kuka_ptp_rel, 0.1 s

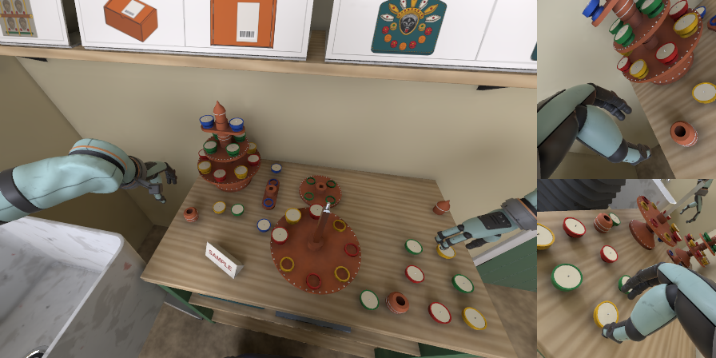R joints 23 79 -15 87 146 -98 -57, 430 -424 817, 0 0 -100, 0 100 0, 49, tips 12 9 105, 18 70 106, 3 70 106. L joints 53 82 -42 124 77 -81 84, 512 286 884, 0 0 -100, -100 -1 0, 49, tips 13 -9 104, 18 -70 106, 3 -70 105. Torso joints 176. Base. Camera 191 4 1290, 67 5 -74, 6 -100 -1

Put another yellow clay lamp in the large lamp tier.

R: PTP_REL {A1 0.02, A2 -1.36, A3 -0.50, A4 -0.83, A5 -1.36, A6 0.40, A7 -0.83}
R: GRIP(47.3)
R: SET_thumb({thumb_x -0.1, thumb_y 1.0, thumb_z 0.0})
L: GRIP(48.4)
